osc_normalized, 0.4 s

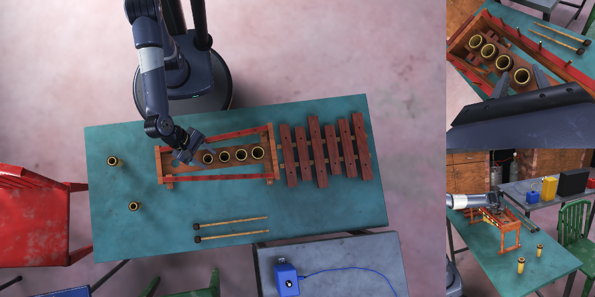R 496 121 210, 45 56 -69, 77 -63 -1, 49. Base. Camera 587 160 1306, -11 2 -99, 13 99 0

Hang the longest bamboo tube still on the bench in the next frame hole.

[0.018, -0.273, 0.168, -0.003, -0.004, -0.225, -0.09, 0.000, 0.000, 0.000]
